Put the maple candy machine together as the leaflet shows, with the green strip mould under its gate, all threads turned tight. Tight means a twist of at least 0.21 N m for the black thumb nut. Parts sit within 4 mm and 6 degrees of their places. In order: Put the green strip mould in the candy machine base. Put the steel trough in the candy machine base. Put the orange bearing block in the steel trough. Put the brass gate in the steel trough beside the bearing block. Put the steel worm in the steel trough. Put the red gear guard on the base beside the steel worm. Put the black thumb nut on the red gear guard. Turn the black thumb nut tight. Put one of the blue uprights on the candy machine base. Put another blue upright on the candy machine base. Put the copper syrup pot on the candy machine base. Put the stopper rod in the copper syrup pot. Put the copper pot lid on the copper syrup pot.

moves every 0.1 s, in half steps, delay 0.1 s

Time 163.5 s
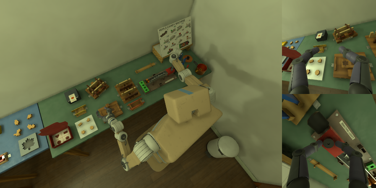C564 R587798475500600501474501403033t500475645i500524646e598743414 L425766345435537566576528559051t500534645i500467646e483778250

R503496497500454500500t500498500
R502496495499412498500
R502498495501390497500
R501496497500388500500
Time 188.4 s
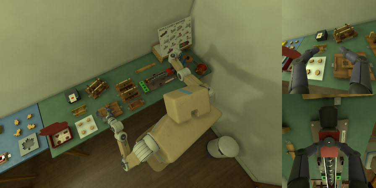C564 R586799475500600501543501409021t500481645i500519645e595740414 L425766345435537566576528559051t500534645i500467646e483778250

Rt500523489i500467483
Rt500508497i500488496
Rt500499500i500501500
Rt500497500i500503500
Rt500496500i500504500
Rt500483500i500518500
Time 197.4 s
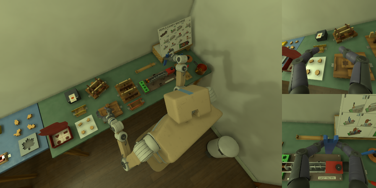C564 R568761482463563568587498548023t500482645i500522646e591767389 L425766345435537566576528559051t500534645i500467646e483778250

R405522446498500501500
R416546448
R434562454498500501500
R461566470
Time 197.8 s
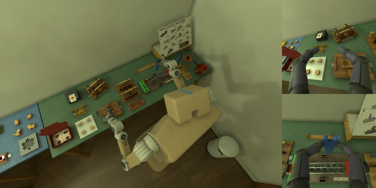C564 R545768470464564568588499548023t500482645i500522646e601771389 L425766345435537566576528559051t500534645i500467646e483778250

R484560485
R498542494
R501524497
R502512499
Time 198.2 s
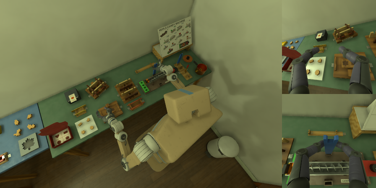C564 R541780466464564568588499548023t500482645i500522646e606773386 L425766345435537566576528559051t500534645i500467646e483778250

R503504501
hold
R504498499
hold
hold
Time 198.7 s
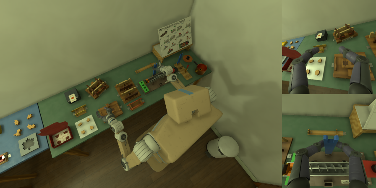C564 R541782467464564568588499548023t500482645i500522646e607774385 L425766345435537566576528559051t500534645i500467646e483778250

hold
hold
hold
R504496499
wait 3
R502500499500498500500
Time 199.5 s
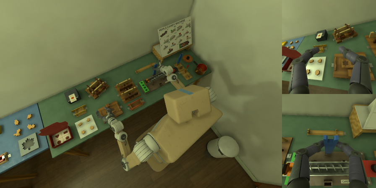C564 R541781467464564568588499548023t500482645i500522646e607774385 L425766345435537566576528559051t500534645i500467646e483778250

R501504497500496500500
R501506497
R501504497
R502504499
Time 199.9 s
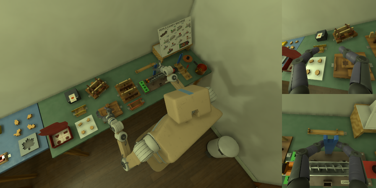C564 R541783467463564567587499549023t500482645i500522646e606775384 L425766345435537566576528559051t500534645i500467646e483778250

R502504499
R502506499
R501506497
hold
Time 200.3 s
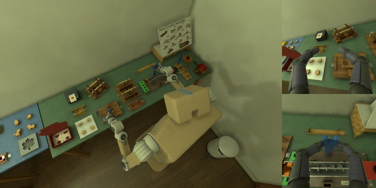C564 R541785467463564567587499549023t500482645i500522646e606775383 L425766345435537566576528559051t500534645i500467646e483778250

hold
hold
R502512499
R502526499500502500500
R501528497
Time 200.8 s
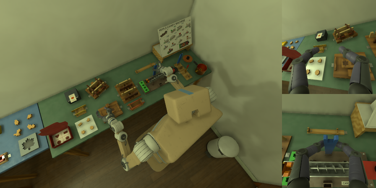C564 R541786467463564567587499549023t500482645i500522646e606775382 L425766345435537566576528559051t500534645i500467646e483778250

R503520497
R501510497
hold
hold
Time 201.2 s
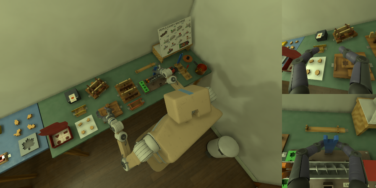C564 R541791467463564567587499549023t500483645i500522646e607776381 L425766345435537566576528559051t500534645i500467646e483778250

Rt500523490i500464482
Rt500508497i500486496
Rt500499500i500501500
Rt500497500i500503500
Rt500496500i500505500
Rt500480500i500516500
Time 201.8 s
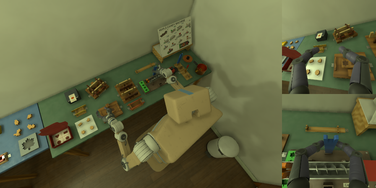C564 R541791467463564567587499549028t500480646i500524646e607776381 L425766345435537566576528559051t500534645i500467646e483778250

Rt500479500i500519500
Rt500484500i500513500
Ri500505500
hold
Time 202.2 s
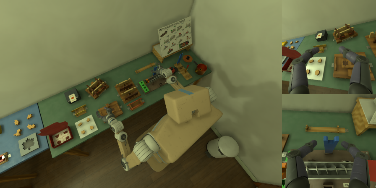C564 R541791467463564567587499549065t500459646i500541646e607776381 L425766345435537566576528559051t500534645i500467646e483778250

R503496497
R506484493
R508468488
R512448481
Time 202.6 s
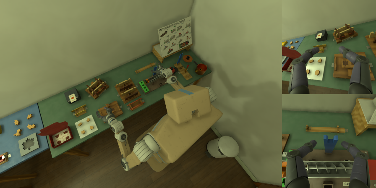C564 R542789466463564567587499549066t500459646i500541647e607776381 L425766345435537566576528559051t500534645i500467646e483778250

R519438476503502501500
R532444482509504501500
R546458491515506501500
R573478511520508503500e577502501
